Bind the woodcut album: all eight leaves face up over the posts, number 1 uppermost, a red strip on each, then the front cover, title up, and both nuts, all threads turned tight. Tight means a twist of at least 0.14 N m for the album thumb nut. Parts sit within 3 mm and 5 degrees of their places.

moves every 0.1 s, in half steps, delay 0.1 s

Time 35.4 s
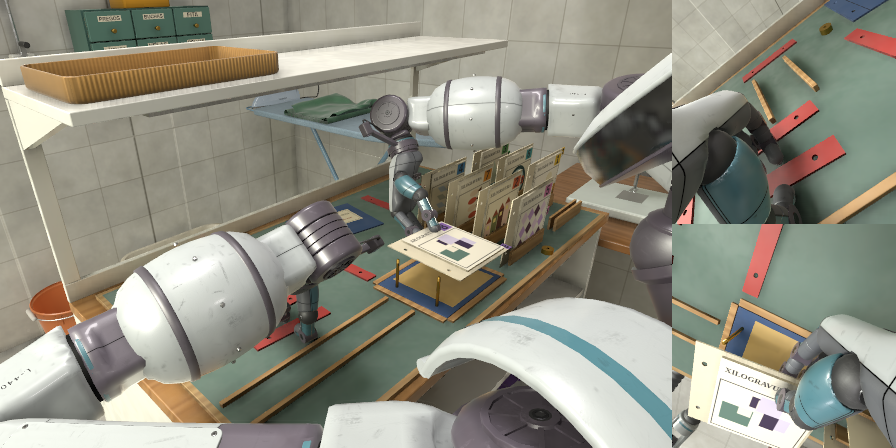C525 R550603463550525417478596516000t525565648i531584655m504586655e632551460 L480629418498600500562501422014t524466633i526418635m508445593e413589319

R498502501499500498500
R495504504499500496500
R494508508501502492500e476494500
R492512512502504487500e472488498
R491516514501504486500e463486498 Li500500501
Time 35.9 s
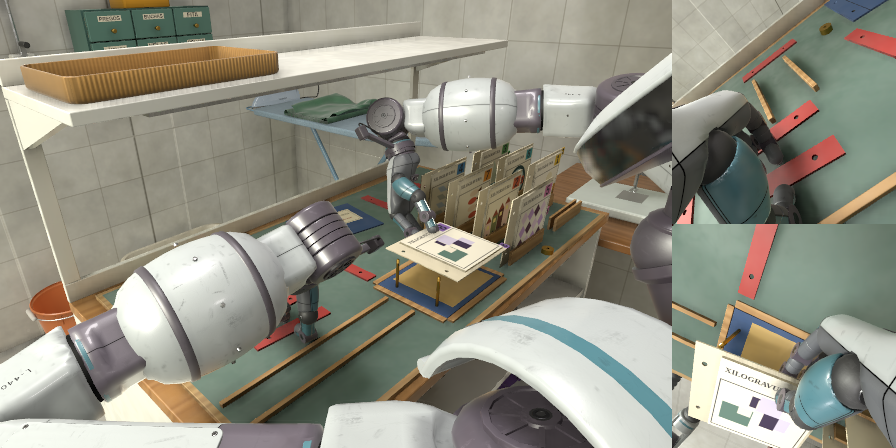C525 R549604464550523417482597516000t525565648i531584655m504586655e630551460 L480629418498600500562501422014t524466633i526418635m508445593e413588319

R491516511499504487500e466490498
R494514508501502492500e476498500
R497514503e490504501
R501514502e500504500
R500510500
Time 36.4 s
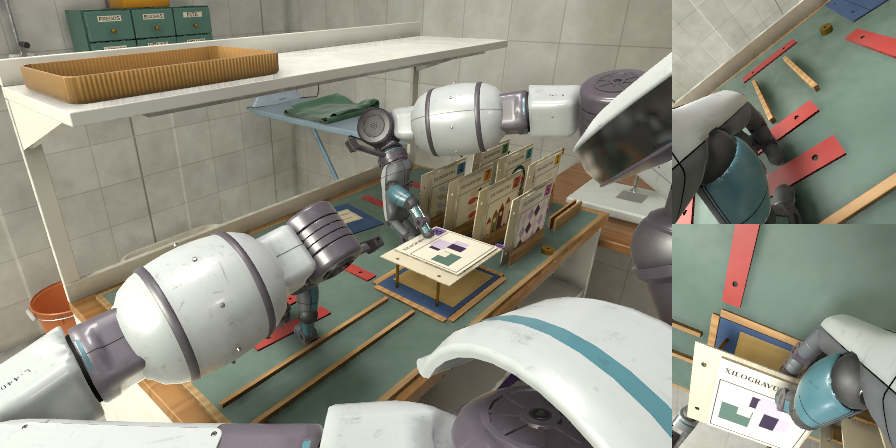C525 R547608466550520416490598517000t525565648i531584655m504586655e623549460 L480629418498600500562502422014t524466633i526418635m508445593e413588319

R500508500
hold
Li499499500
hold
hold
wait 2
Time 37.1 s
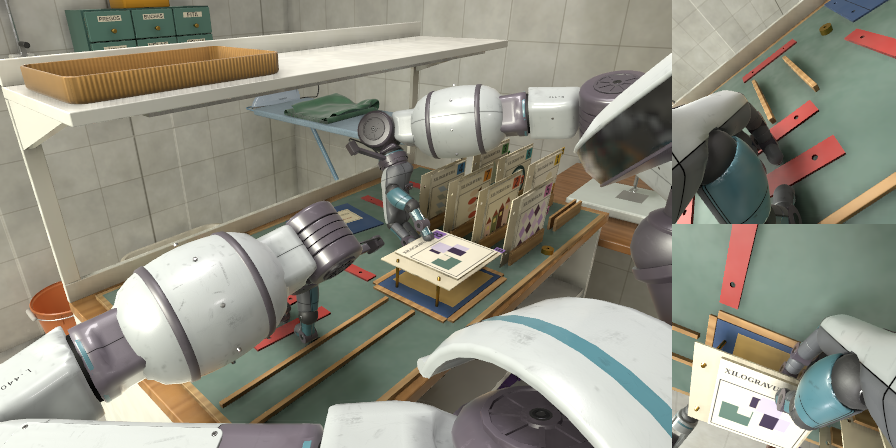C525 R547609466550520416490598517000t525565648i531584655m504586655e623550460 L480629418498600500562501422014t524466633i526418635m508445593e413588319

R498502501
hold
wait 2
R499502498502500496500 Li499500501
R499506498505502493500
R496510498508500491500
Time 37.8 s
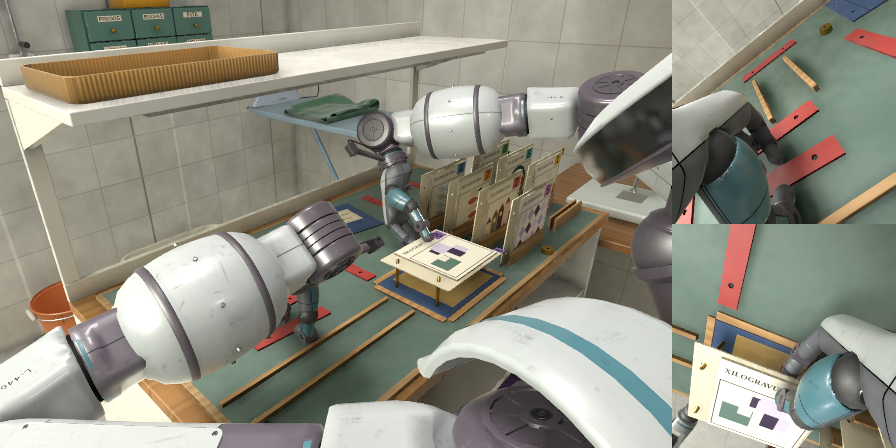C525 R547610466551520416492598518000t525565648i531584655m504586655e622550460 L480629418498600500562501422014t524466633i526418635m508445593e413588319

R497514497512500487500
R495516494514500483500
R496516495512500484500
R497514497511500488500
R497510497506500492500t502512495i498497499m502498500
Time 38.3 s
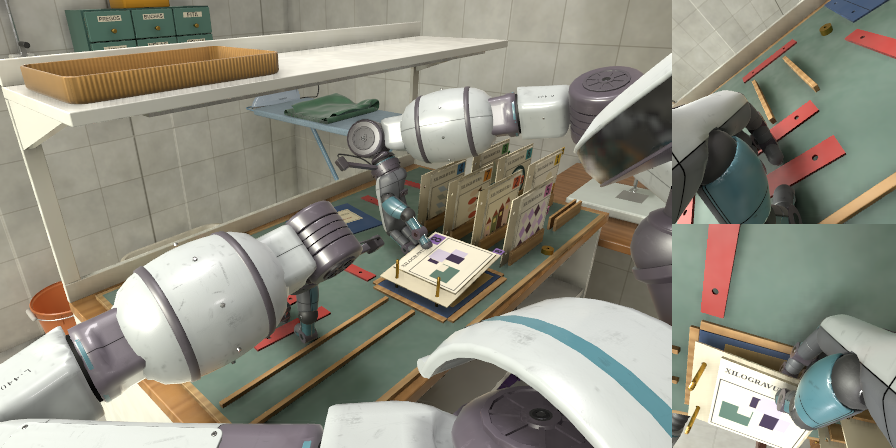C525 R546614465553522418505596529000t525565648i531584655m504585655e617548459 L480629418498600500562502422014t524466633i526418635m508445593e413588319

Ri497496498m503497500 Li499499500
Rt502511494i496493497m504496499 L498502501
Rt502509495i497489497m504493498
Rt502508495i499485496m503492496
Rt500491504i499490497m502499497
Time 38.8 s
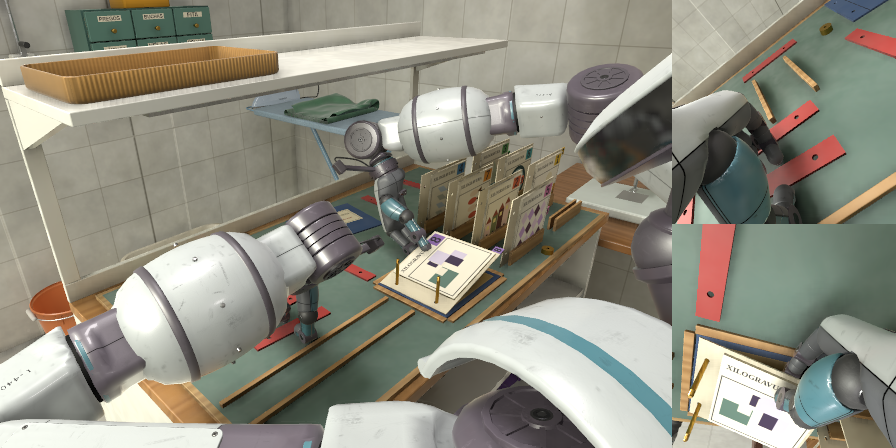C525 R546614465553523419506595531000t526565648i527585655m508585655e617547459 L480629418498600500562501422014t524466633i526418635m508445593e413588318

Rt498486505i500493497m499505497
Rt496483506i500497498m496509497
R502506499t495488504i501504500m495511499
Rt498499501i502512503m494514502
Rt501508498i503513503m494515504
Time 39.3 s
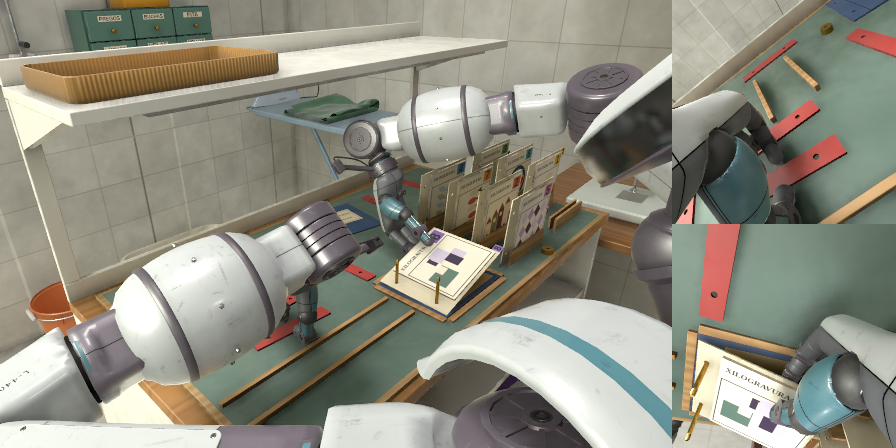C525 R545614465554524419506595532018t522547655i528586654m504587651e617547459 L480629417498600500562501422014t524466633i526417635m508445593e412588318

Rt502511497i504510503m496513504
Rt502508497i500501501m500510504
Ri498495499m505506503
Rt501502499m506502503
Ri499496499m505498500
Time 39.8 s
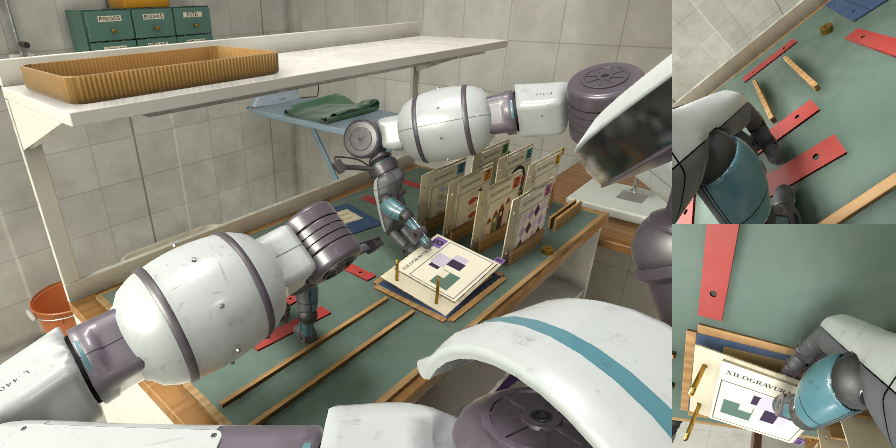C525 R546614465554524419506594532013t524559651i529591655m504593657e617547459 L480629418498600500562501422014t524466633i526417635m508445593e412588318

hold
Rm503500500
Rm503501501
Rm503501501 Lt500498500i500502500
R497506500m503500500 Lt500495500i500505500
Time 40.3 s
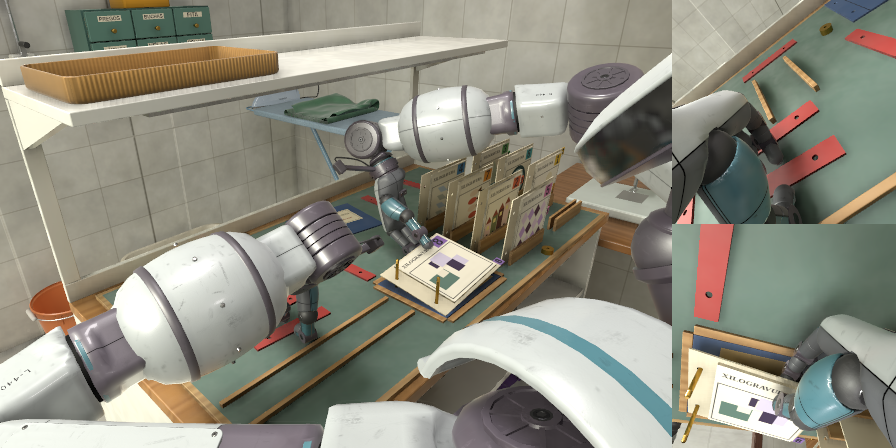C525 R546614465553524419507594532009t524559651i528588655m508588657e617547459 L480629418498600500562501422014t524466633i526417635m508445593e412588318

R493506504494502500500m503500500e489504499
R485506513494506500500m503500500 Li501505500
R477504523496508501500m503500501 Lt500501500i500501500
R473502529496512501500m503500500 Lt500501499i500502499m500500499
R474496531498514501500t499498500m503499500 Lt500499498i500503498m500501496
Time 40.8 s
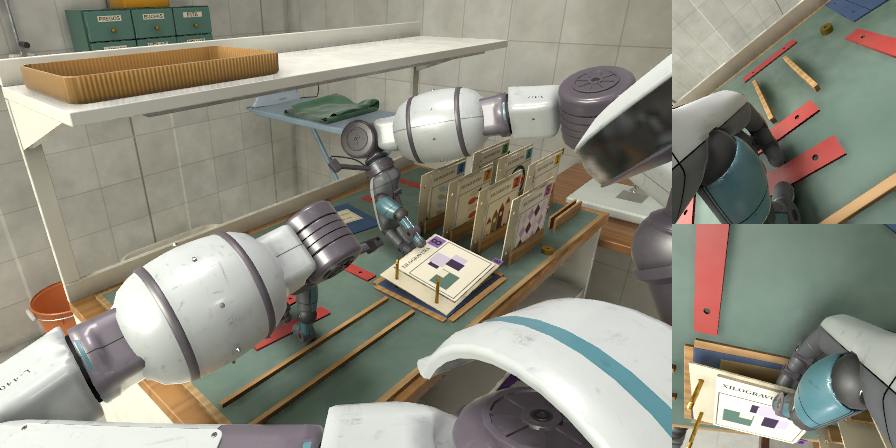C525 R542614469549523416508595530008t524559651i529588655m511587658e613548459 L480629418498600500562501422009t524463634i526422635m508445593e412588318

R478486527498516504500t498494502i500501500 L500500500
R488478516499516508500t498491502i500502500 L502494499t501497499i501503499m500500496
R510478496503512513500t498492502i500502500e548478500 L502484499m500500496e498498501
R534478475510508518500t499494501e589462499 L504474502500502500500m500500496e498486504
R556480454518502521500t499497500e625454494 L511466504500508500500m500500496
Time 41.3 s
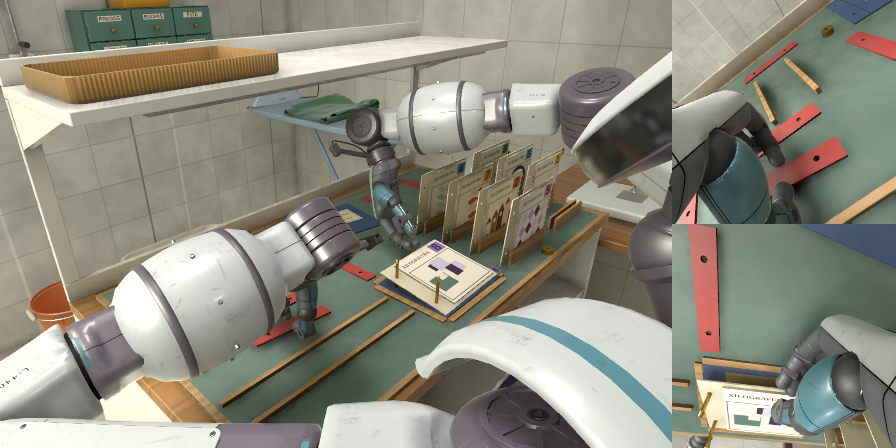C525 R541610471536528411504595531017t522550653i530588655m513588658e620546459 L480626418499600500562501421009t524463633i527423635m509446586e412587319

R569482442524498524500t499498500e644454486 L521462506500514500500m500500496
R572472445528494526500 L532466509500524500500
R567458458528492526500 L540472515499532498500m500499497
R556438473528492526500 L546476519499536498500
R551426485527494524500e606466460 L547480517500536497500
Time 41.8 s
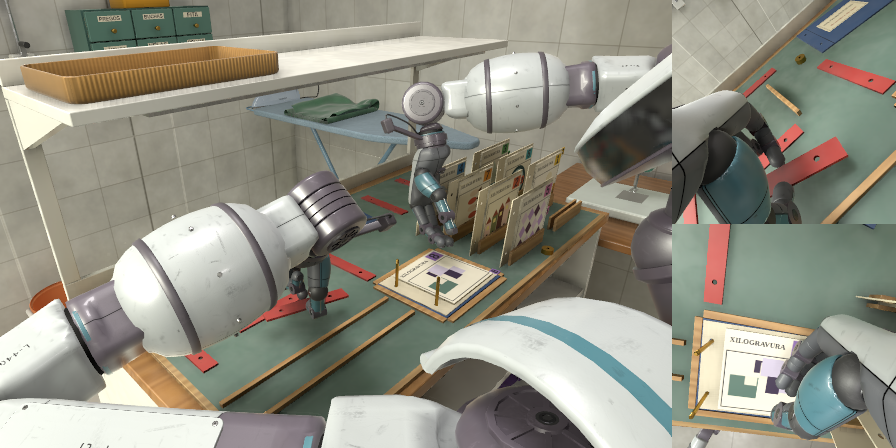C525 R556604460531553422483585551019t521548653i530588655m513588658e649537455 L488618421499600500545501411009t524463633i527423635m509445582e413584322

R545416500527494524500e596484464 L548480519500538497500
R542412514527492524500e586504470 L548478519500538497500
R540420531527492524500e575522477 L548480519500538497500
R538428544527492524500e567528479 L548482519500538497500
R535440555527492524500 L550482520500538497500
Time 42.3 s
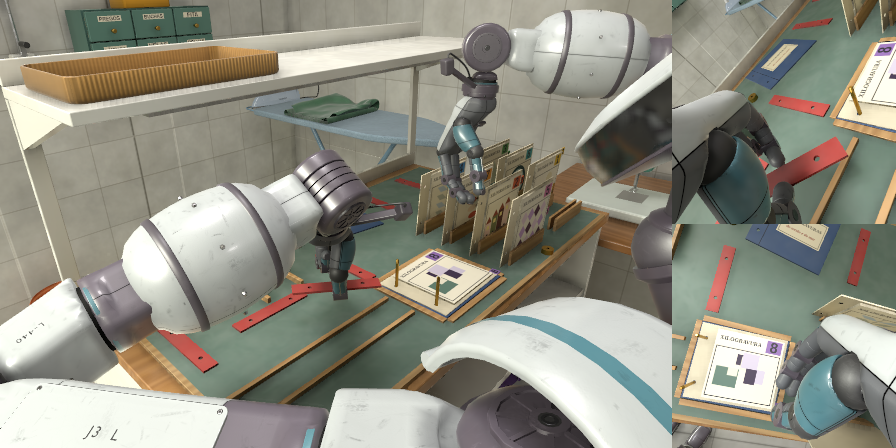C525 R567583464521578441462562568019t521548653i530588655m513588658e674535446 L501613425500600500512500401009t524463633i527423635m509445581e414583328

R534452563527492524500e552526481 L550480520500538497500
R532464567527492524500e549542486 L550480518500538497500
R531476572527492524500e548542485 L548482519500538497500
R531486572527492524500e550532478 L550484520499538496500
R530494567527492524500 L551486522499538496500
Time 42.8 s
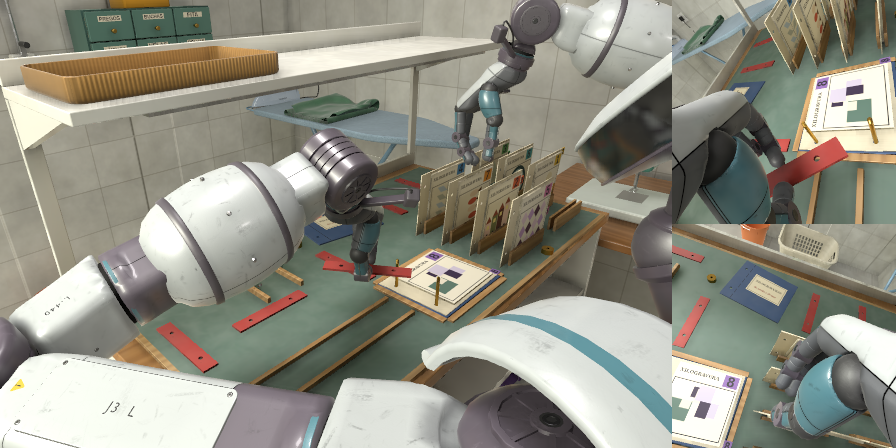C525 R575573482505593463445533577019t521548653i530588655m513588658e688544441 L514608430502600499477500403009t524463633i527423635m509445581e416583337

R527504561527492524500 L552486521500538497500
R526514557528492526500 L552488521500538497500
R526520551528492526500 L552492523499538498500e519500549
R525526544528492526500 L554496525499536498500
R522534534525492526500 L551500522500534497500
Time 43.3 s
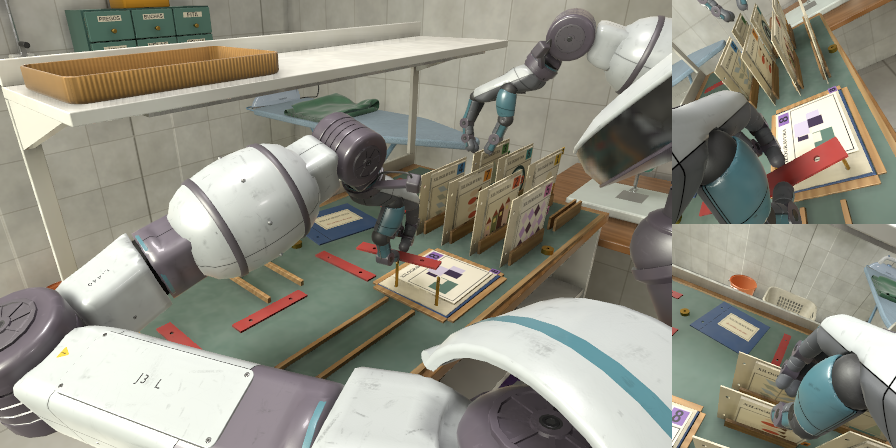C525 R581576498485598487435500576019t521548653i530588655m513588658e701553434 L528605436503600498444500417009t524463633i527423635m509445581e422583350

R521538527524494524500e551534458 L546506519500532497500
R516540518519496518500 L532514515500524497500
R511538509513496512500 L519518510499514498500
R503534503507498508500 L510520505499506498500
R501522502 L504516502
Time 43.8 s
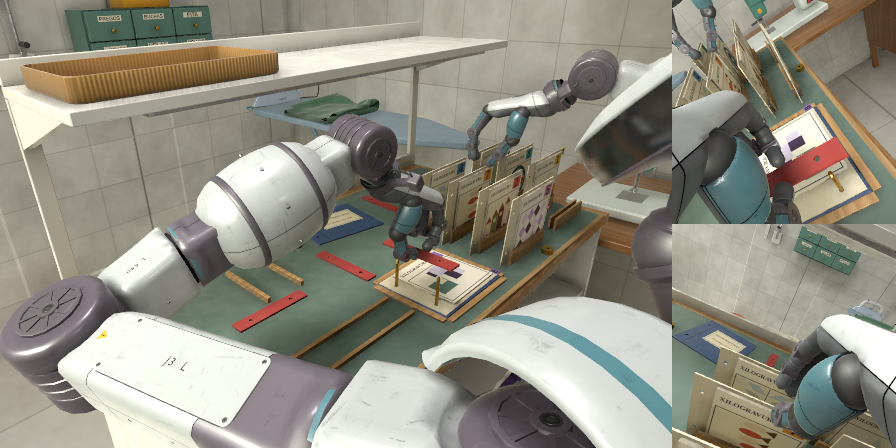C525 R585586504469595503434476571019t521548653i530588655m513588658e713563424 L537608440504600496427500431009t524463633i527423635m509445581e428587360

R500510500501500502500
hold
hold
hold
R501504502 L499502498501500502500
R503508503 L497504497
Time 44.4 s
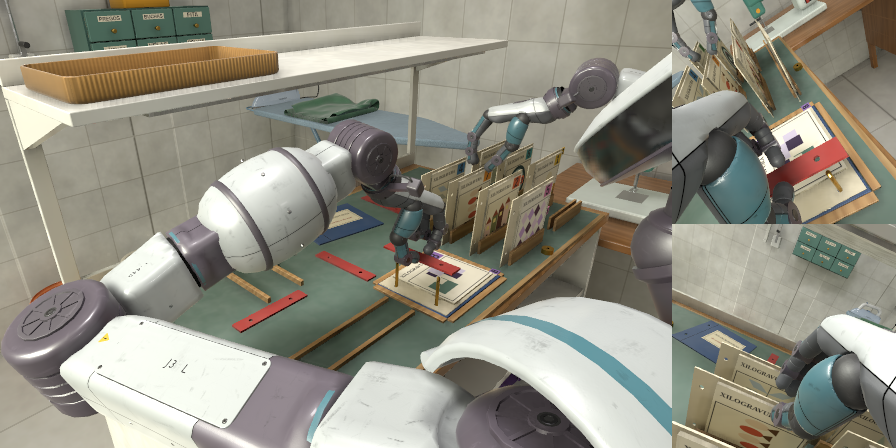C525 R585587505469595504434475571019t521548653i530588655m513588658e714564424 L538609440504600496428501431009t524463633i527423635m509445581e428588360

R501516504503500500500 L496508493503500500500
R500524503 L495512491504498502500
R501530502 L495514491504496502500
R501532502 L498516494503498500500
R500532500 L499514496
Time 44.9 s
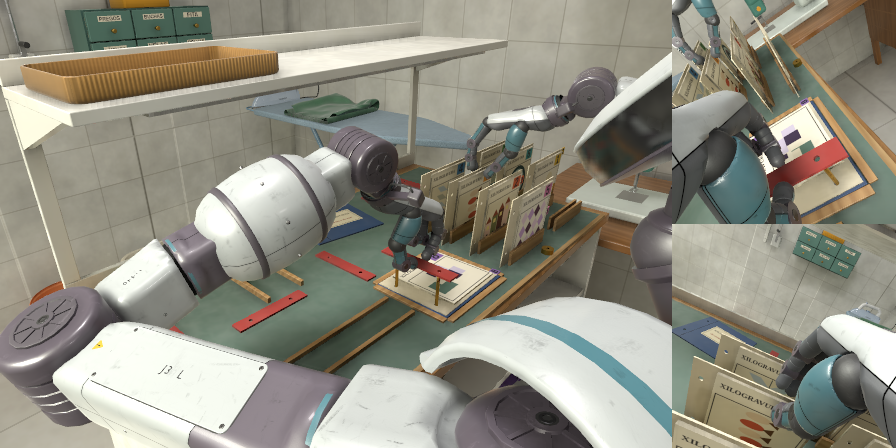C525 R585593505469595505434475571019t521548653i530588655m513588658e715566423 L536612438503600499429502430009t524463633i527423635m509445581e426589357

R498526501 L499512498
R500520500 L498508501
R500512500
R500504500 L500502500
hold
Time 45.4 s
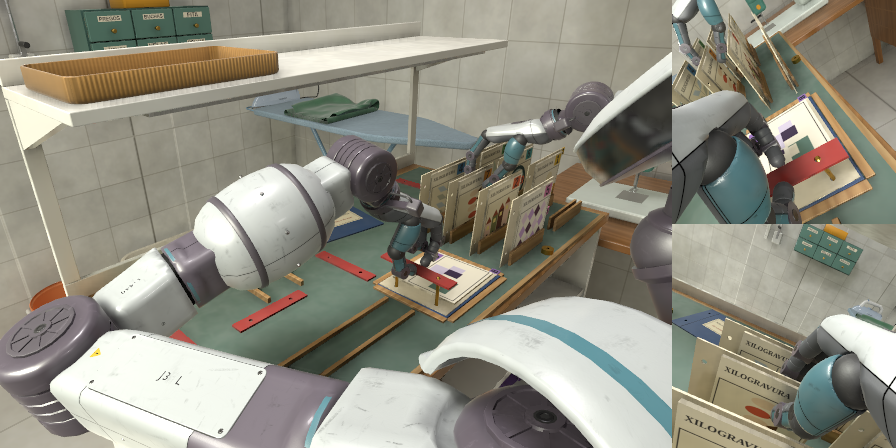C525 R585598505469595505434475571019t521548653i530588655m513588658e715567423 L536614438503600500429502430009t524463633i527423635m509445581e426591356

hold
hold
L500504500
L500508500
L500518500
L500526500499500498500
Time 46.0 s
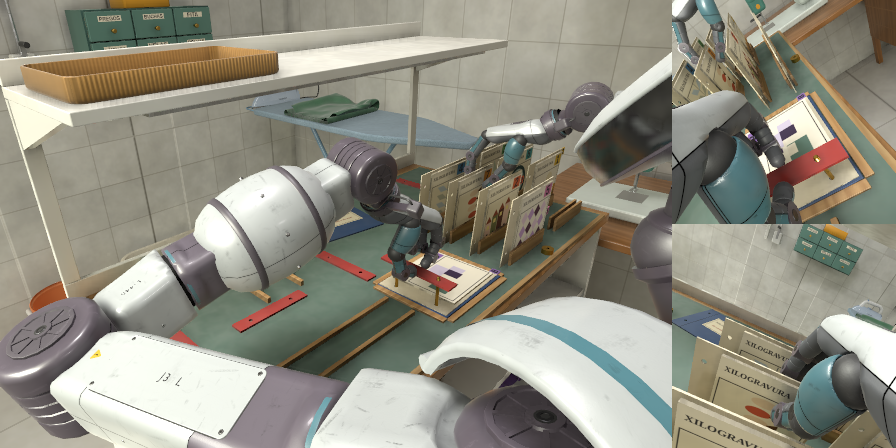C525 R585598505469595505434474571019t521548653i530588655m513588658e715567423 L536615438503600500429502430009t524463633i527423635m509445581e426591356

L500534500
L500538500499498498500
L500536500499498498500e498514491
L500530500497500497500
L500520500
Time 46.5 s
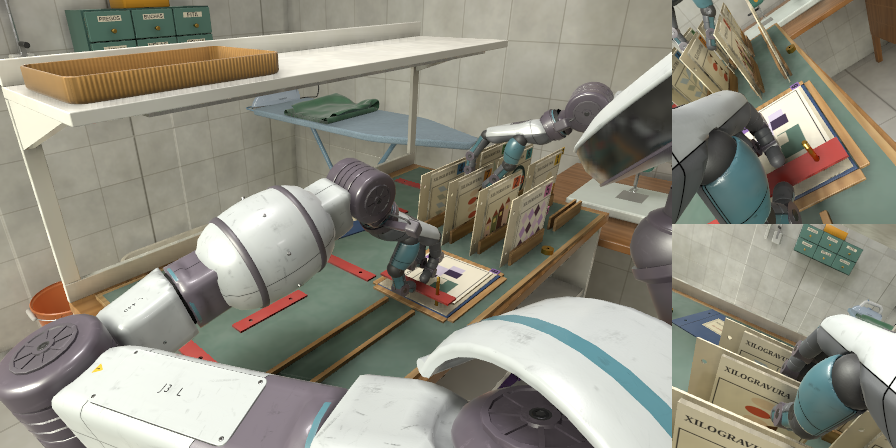C525 R585598505469595505434475571019t521548653i530588655m513588658e715567423 L536624438505600498429502429009t524463633i527423635m509445581e426596354

L500514500
hold
hold
Rt504516494i500495500m495498498
Rt505523490m495497497
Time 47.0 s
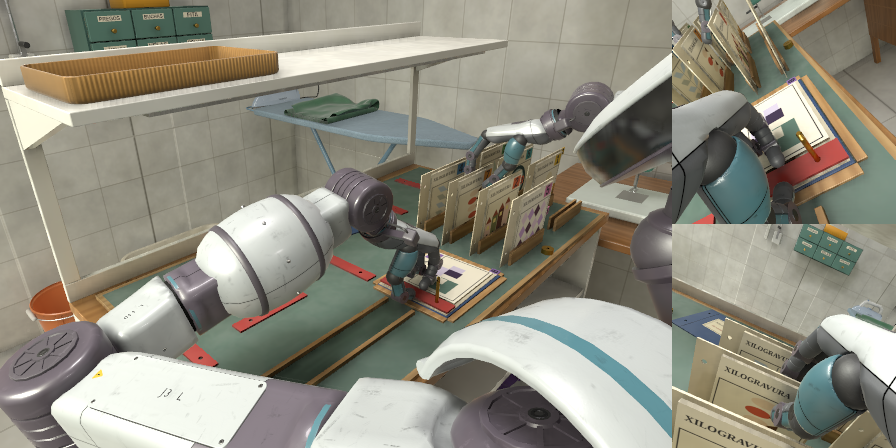C525 R585598505469595505434474571019t521548653i530588655m513588658e715567423 L536626438506600498429502430009t524464633i527423635m509445581e426597353

Ri500495500m495497497
Rm497498499
Rt503514491i499494499m496498499
Rt504519487i499490498m496496498
Rt505522484i499487497m496495497
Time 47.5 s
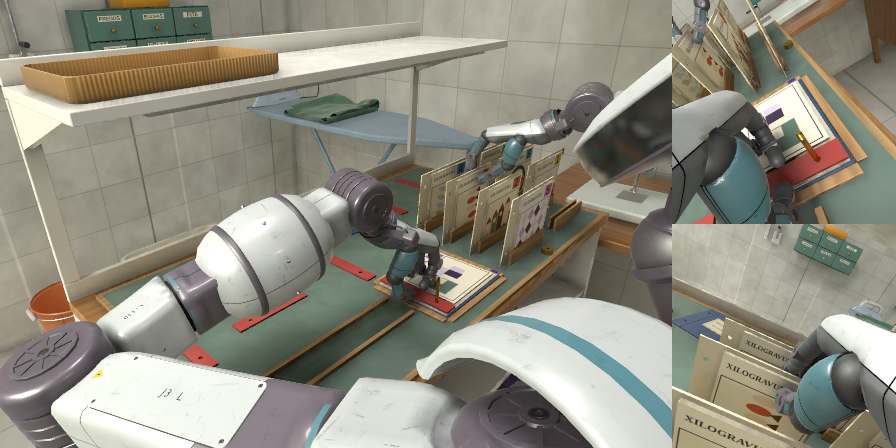C525 R585598505469595505434474571000t525565646i530586655m506585655e715567423 L536626438506600498429502430009t524464633i527423635m509445581e426597353

Rt506524483i500484496m498493497
Rt506523485i500482495m501491497
Rt505520488m504489497
hold
hold
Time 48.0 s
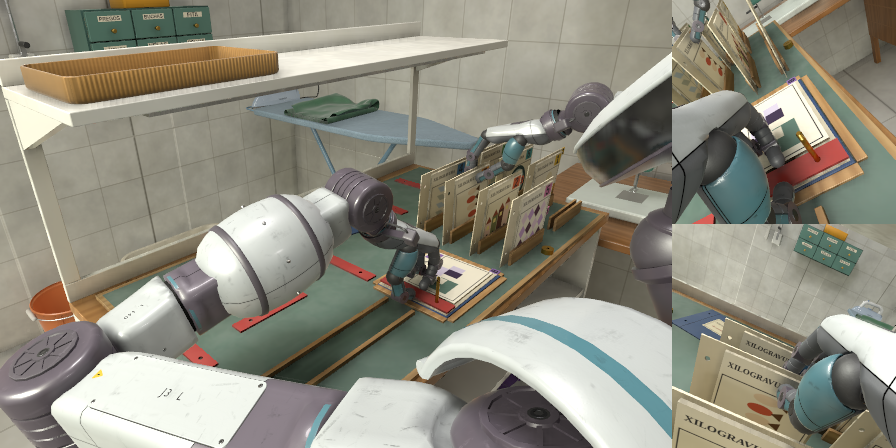C525 R585598505468595505434474570000t526568644i530586655m504586654e715567423 L536626438506600498429502430009t524464633i527423635m509445581e426597353

R500494500 Lt501498499i500501500
R500484500 Lt499500500i500501500
R500466500 Lt500501500i500499500
R502448499e495482504
R502428499e494476505 L500496500t500502500i500498500e500496500
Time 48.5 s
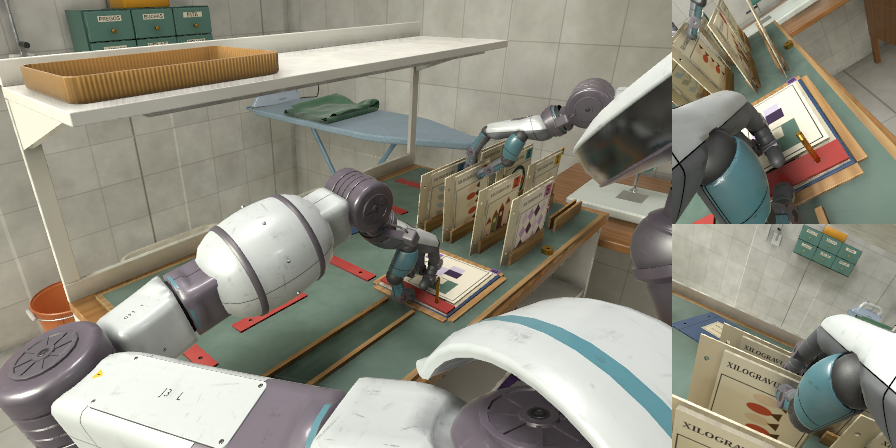C525 R585593506468595505434474570000t527568645i530586655m505585655e715565423 L536626438506600497429502430010t524464633i527423634m509445581e426597353

R499414498e489476509 L500490500t500502500i499497500
R499402498e485474513 L500474500t500505500i499494500m500501505e498498504
R498394501e482468513 L500454500t500508501i498491500m500500507e498474510
R497400500497500497500 L499436498500498500500t500510501i498489501m500500508
R495416497492500494500 L496424501500494500500t498511506i498488505m500500507
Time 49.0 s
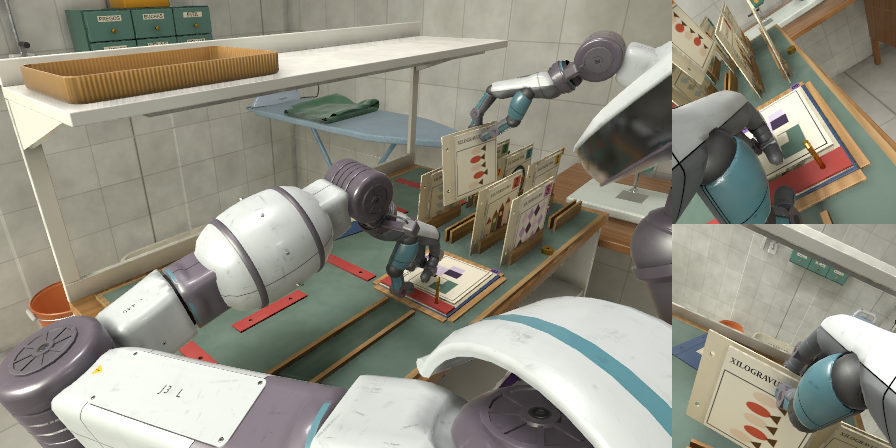C525 R585572506468595505434474571000t528569644i530587655m506583654e712560426 L536621438506600498429502430018t524469633i526416635m509446585e426595354

R489440494487500488500 L490432504498488501500t496511511i498492508
R484460490480498483500 L483446507498482501500t497510515i497490514m500500503
R481480487475498477500 L475464508498474501500t499508513i498490515
R480490486473500476500e439454537 L470478508497466500500t501506509
R480496480472500474500e441456533 L468488506497464500500i500496504
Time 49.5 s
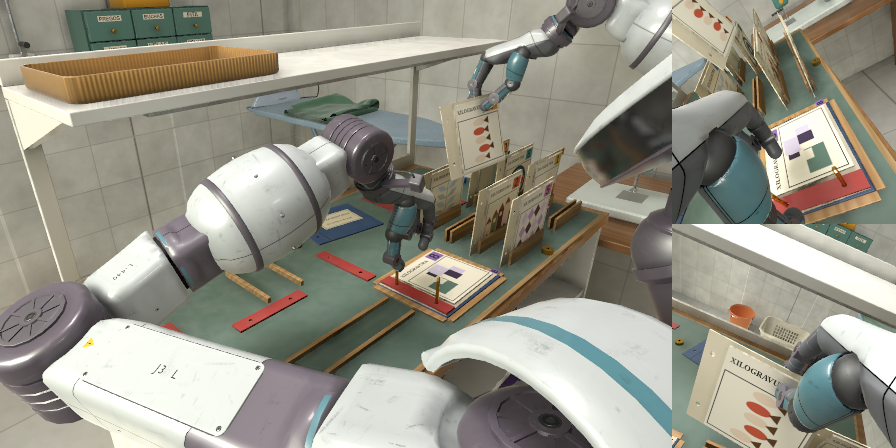C525 R583557503480598490431493572000t528569644i530587655m506583654e701550434 L533605439505600498439501421043t521486649i522398650m509446592e425585356

R483498478472498474500e441460530 L467490508498464501500t502502502i500499501
R485502473472498474500 L466494506498464504500
R484504469472498474500 L466496503497464503500
R481506463472498474500 L466498501497464503500t498501499e492480488
R479510455472498474500 L465500499497464503500
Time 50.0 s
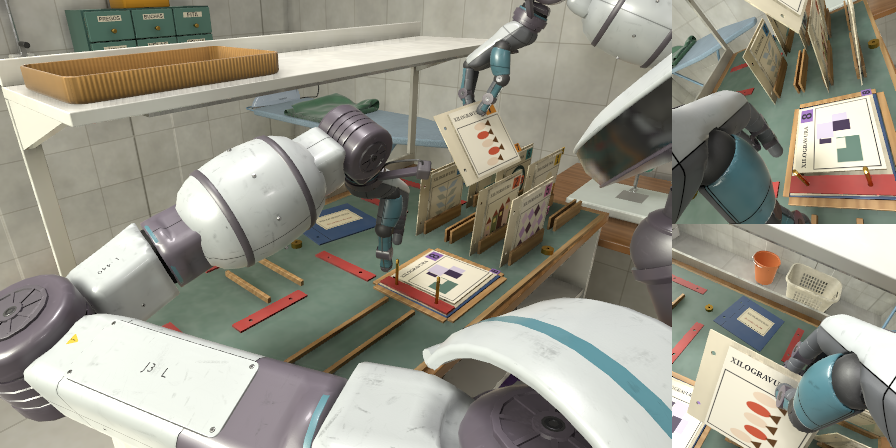C525 R579557495503594465433527569000t528569644i530587655m506583654e686541442 L524603441505600496469498405049t523489654i521394654m509445593e423581353

R476516449472498474500 L465502496500464503500
R473524444472498474500 L465504496500464503500
R470534438472500474500e452486518 L465506496497464503500
R468542433472500474500 L465506496497464503500
R468548427472498474500 L465506493497464503500
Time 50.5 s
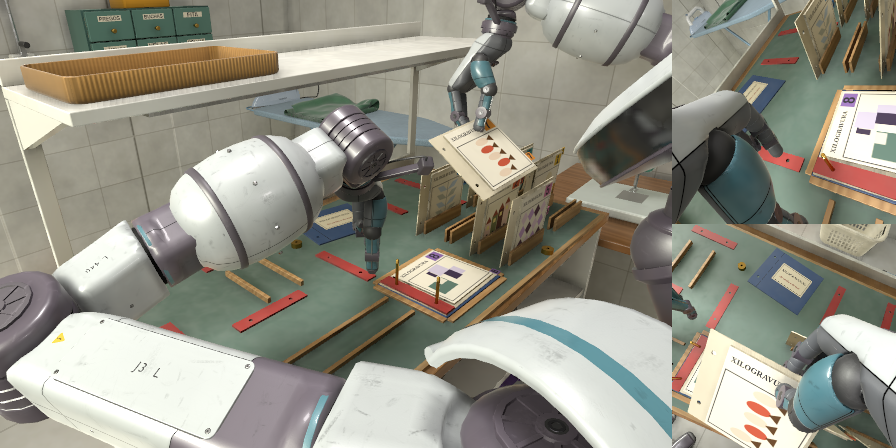C525 R574561480524579443442559557000t528569644i530587655m506583654e673537447 L514604440505600496502496400050t521490653i521394654m509445593e421578350

R470554423473498476500 L465508493497464503500
R470558420473498478500 L465508496497464503500e500490500
R473566420474500480500 L466508495497464503500e503486503
R475576429477500480500 L466508495497464503500
R476584442477500480500e468528518 L465510493498464504500
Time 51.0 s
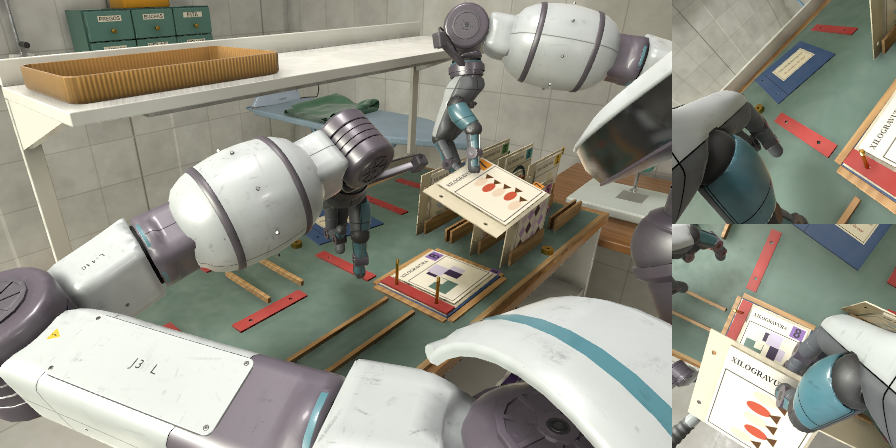C525 R566576457540554426458583538000t528569644i530587655m506583654e661541453 L504606438505600495538493408050t521490653i521394654m509445593e421576349

R473590466477500483500e459532520 L465510493498464504500
R469592492480500483500 L466510495497464503500
R462584523481500485500 L470518497497470503500e503482503
R454570548484500488500 L476526497497476503500e496474495
R449546558489500491500e411520517 L485534498498484501500e500486497
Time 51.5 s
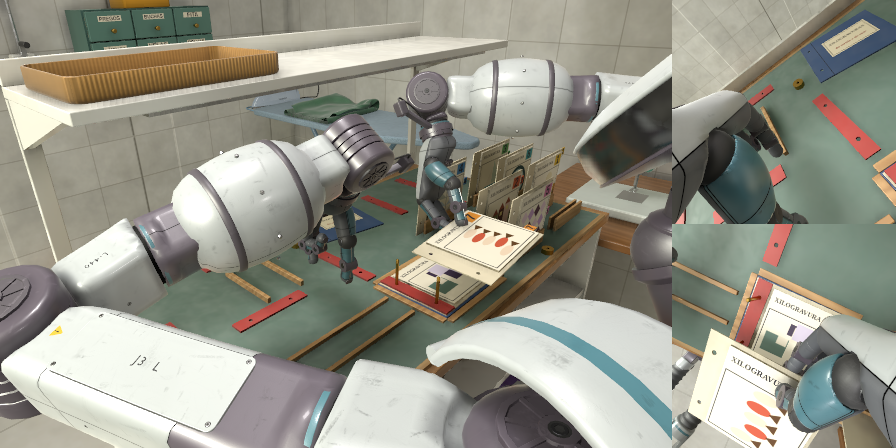C525 R559596452548534419472593522000t528569644i530587655m506582654e650549458 L496609437505600495563493423050t521490653i521394654m509445593e421575349

R451530556493498492500e412494505 L492538497498492501500
R463510543496498495500e432486504 L496530498
R478506527e459500501 L499522498
R491500514e483500502
Re494498500 L504504499500500500500
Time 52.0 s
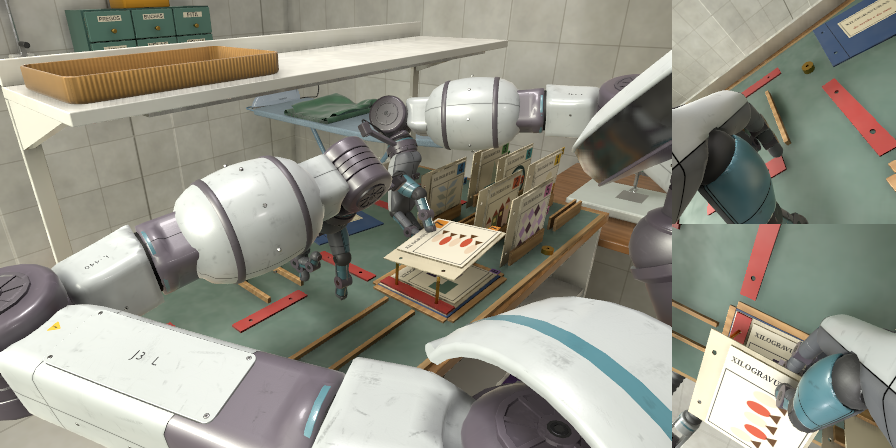C525 R548603465550525417477596515000t528569644i530587655m506582654e630551460 L493617437504600494569493428050t521490653i521394654m509445593e420576348

L502500499
hold
R500500500
hold
R501502502498500501500
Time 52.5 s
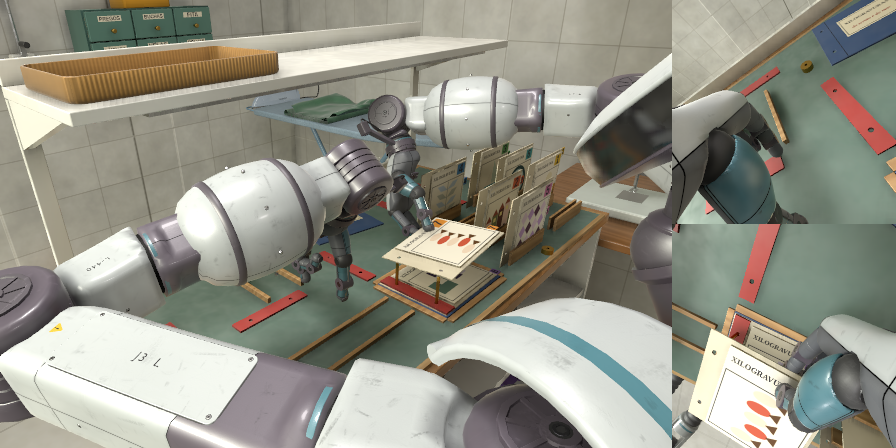C525 R548603465550525417477596515000t528569644i530587655m506582654e630551460 L494618436504600494569493428050t521490653i521394654m509445593e420576348

R501502502498500504500
R501506502499502508500
R503510503501502513500
R504514502499502514500
R504514502498502513500
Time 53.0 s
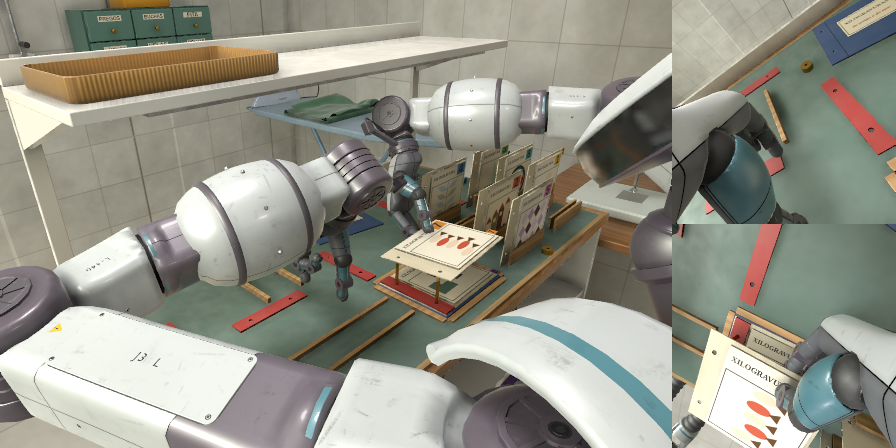C525 R549605466548528417472595515000t528569644i530587655m506582654e633552460 L494618436504600494569493428050t521490653i521394654m509445593e420576348

R503514503498502510500
R501514502500502506500
R499512498
R499510498
R500508500
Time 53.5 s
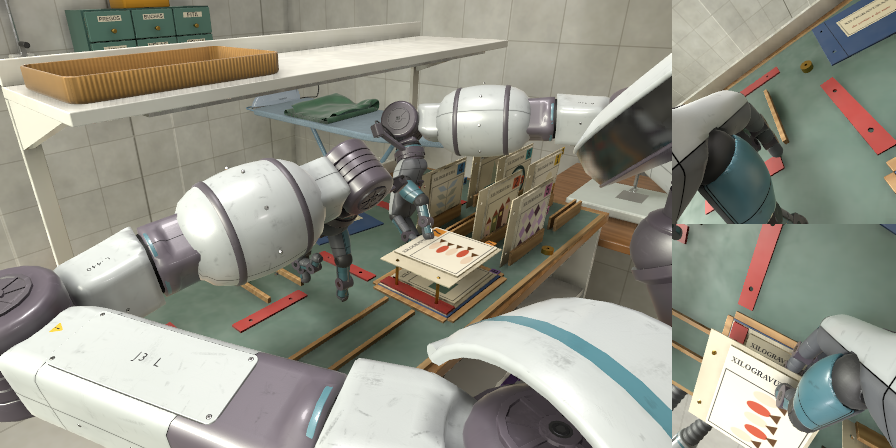C525 R549609466544530416465592515000t528569644i530587655m506582654e637556461 L494618436504600494569493428050t521490653i521394654m509445593e420576348

hold
R500502500
hold
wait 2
R500500500502500499500
R499502498505500496500
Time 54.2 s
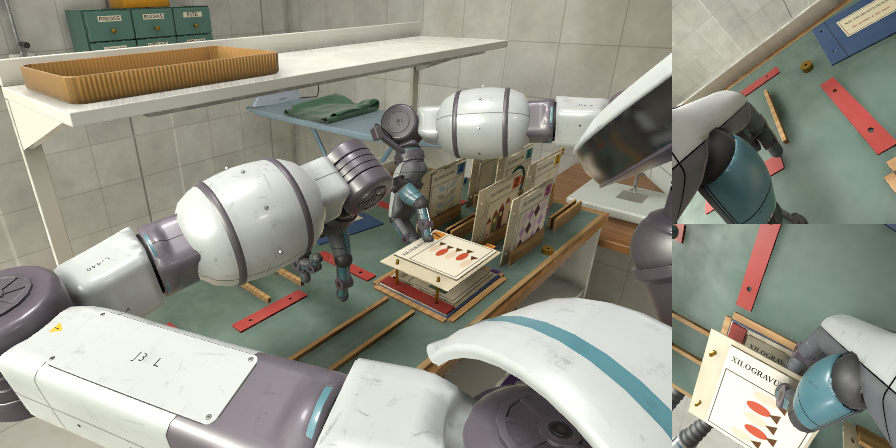C525 R549610466544530416465593515000t528569644i530587655m506582654e637556461 L494618436504600494569493428050t521490653i521394654m509445593e420576348

R496506495509500489500e487480498
R495508494514500485500
R493510492517500483500
R496512493515498484500
R496510493512498489500
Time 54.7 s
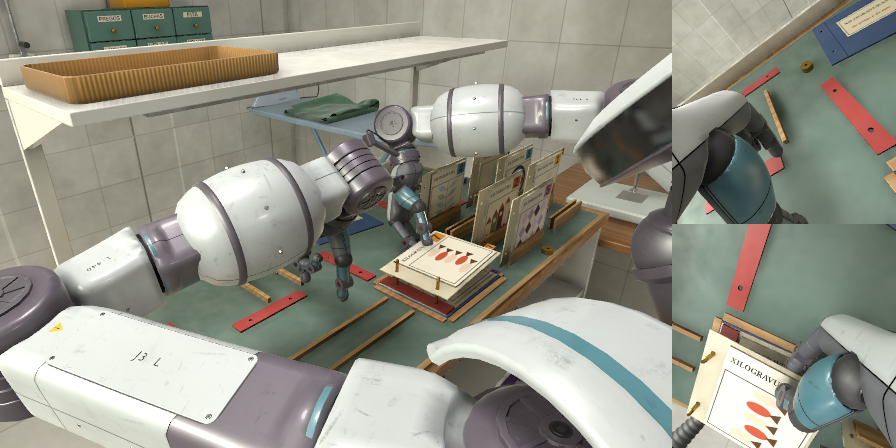C525 R548612465547534419475594524000t528569644i530587655m506583654e633552460 L494618436504600494569493428050t521490653i521394654m509445593e420576348

R496506495508500493500t497503499i500491499m500501501
Rt496502499i500487498m500502501
Rt494503499i500484497
Ri500482495
Rt496508496i500482495m501498498
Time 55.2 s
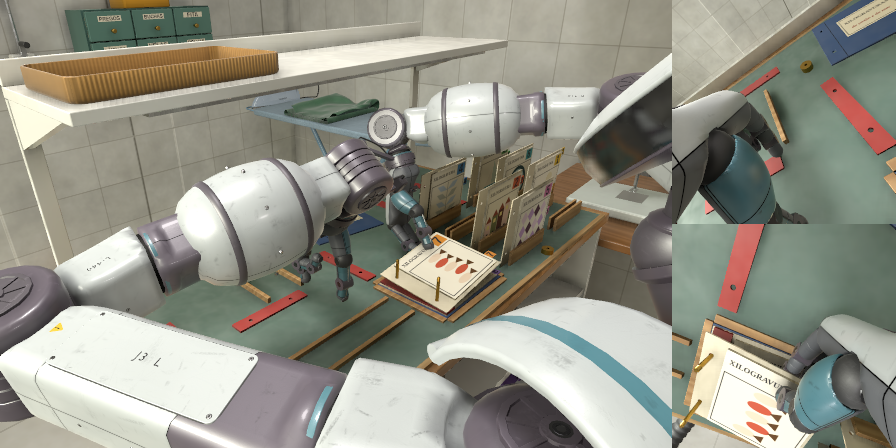C525 R548613464550536421480593530000t525566646i530586656m506585655e631550460 L494618437504600494569493428050t521490653i521394654m509445593e420576348

Rt494491505i500486496m501501499
R502500499500500500500t492473509i500488497m501503499
Rt492464509i500491498m500505501
R500500500t497464505i501500500m499506502
Rt501487502i500513503m498507504
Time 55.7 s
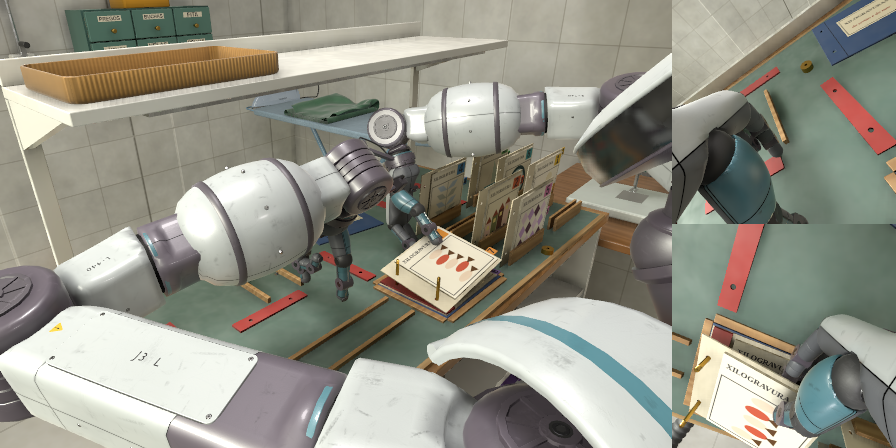C525 R548613464550536421480593530023t517537656i530576653m506586654e631550460 L494617436504600494569493428050t521490653i521394654m509445593e420576348

Rt504509498i500519503m497506503
Rt504519497i499519502
Rt503517498i498517501m498503501
Rt502509498i499501500m499501499
Ri500491500m501499498
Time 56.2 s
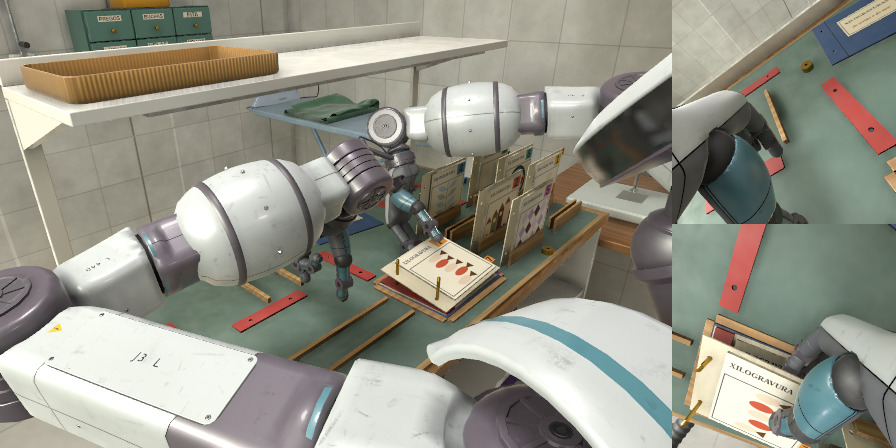C525 R548613464550536421480593530031t521542654i529599657m504589657e631550460 L494617436504600494569493428050t521490653i521394654m509445593e420576348

Ri501482498m502498496
Ri501489498m503497496
Ri501496499m503498498
Ri500502500m503500501
R499500498i500502501m501502504
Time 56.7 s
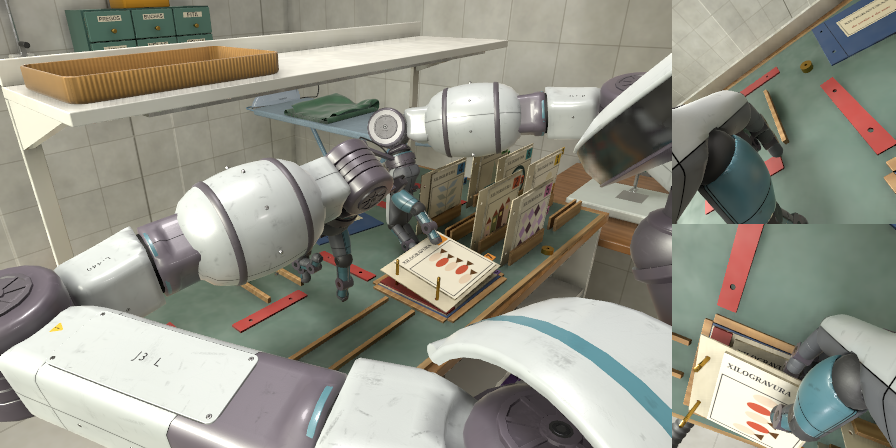C525 R548613464550536421480593530018t522547653i530586655m507584652e632550460 L494618437504600494569493428050t521490653i521394654m509445593e420576348

Rm499502503 L500504500
Rm496502503 L501510502
Rm495503503 L501516502
Rm494503502 L501520502
Rm496503500 L501518502
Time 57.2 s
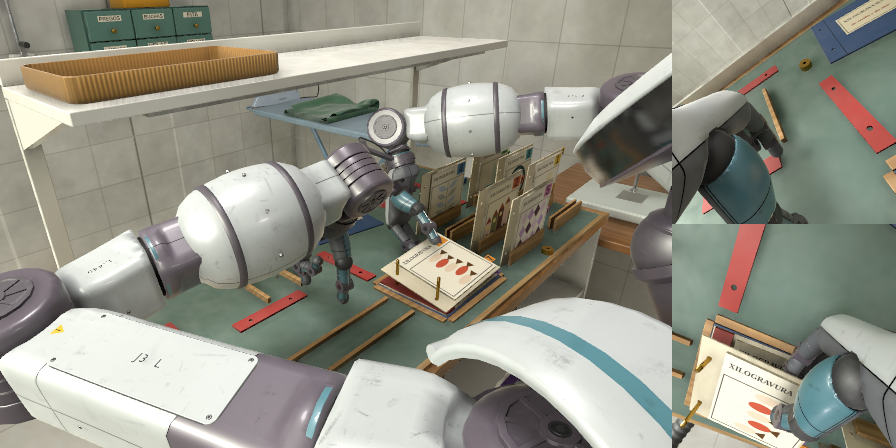C525 R548613464550536421480593530020t522547653i530588656m505587657e631550460 L494619437504600494569493428050t521490653i521394654m509445593e420577348

Ri500498499m499503497 L500514500
Rm503505498 L497510497
Ri500497499m505505498 L493506492
Rm505505498 L488502489
Ri500499500m505504499 L484500485
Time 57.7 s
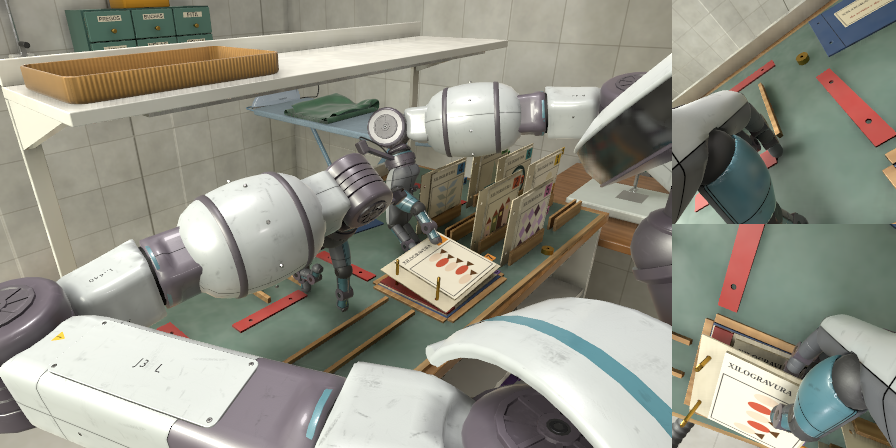C525 R548613464550536421480593530020t522547653i530586655m504587654e632550460 L494623436504600494569493428050t521490653i521394654m509445593e420579347

Rm504503501 L484496485
Ri500501501m502501504 L487492488
Ri500502501m499498503 L493488495e495486491
Ri500502501m496497503 L500486500
Rm495498502 L501484502
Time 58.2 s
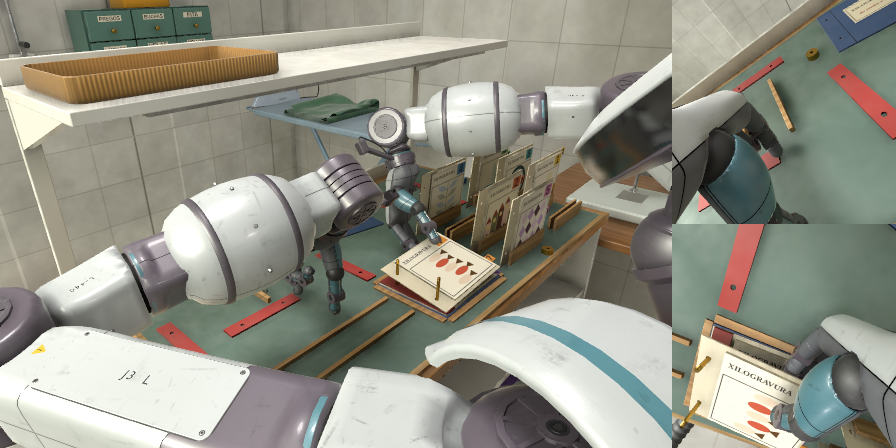C525 R548613464550536421480593530020t522547653i530588656m509587656e631550460 L490621433504600494569493428050t521490653i521394654m509445593e418578342

Ri500500499m495500501 L501486502
Ri500499499m496501499
Rm498503497
Ri500499500m501506497
Rm505506497 L500500500
